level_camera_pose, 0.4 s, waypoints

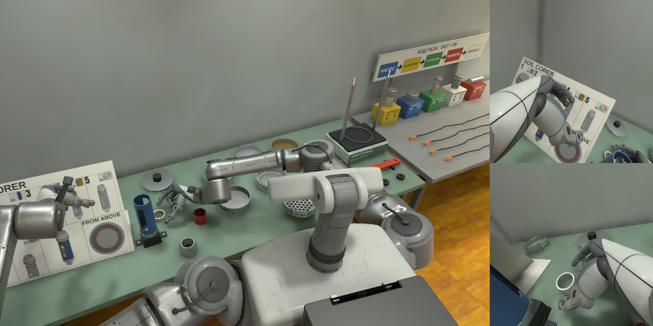R -279 919 858, -71 62 -34, -43 1 90, 49, tips 11 5 134, 16 94 135, 7 47 80, -11 44 72. L -441 680 681, 32 67 67, 91 0 -42, 62, tips 12 -12 134, 25 -90 136, 7 -90 135, -11 -43 71. Base. Camera 1711, 1 63 77, 100 -1 0
R430730465429562466457501590049t500500500i500500500m500500500r500500500 L390670420532567567591500458062t500500500i500500500m500500500r500500500 B500500500

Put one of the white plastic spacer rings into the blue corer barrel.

R427733463429562466457501590027t503515500i500483500 Lr500499500
